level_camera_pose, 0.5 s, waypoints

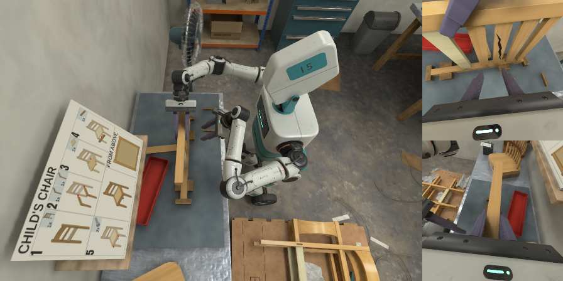R -99 856 474, 1 70 -72, -100 0 -1, 32. L 1 941 549, -58 81 11, 4 -11 99, 54. Base. Camera 1897, 3 88 47, 100 -4 0
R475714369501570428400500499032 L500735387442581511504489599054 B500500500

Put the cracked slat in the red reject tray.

R475706368501570428400501499000 L500736387442581512504489599054
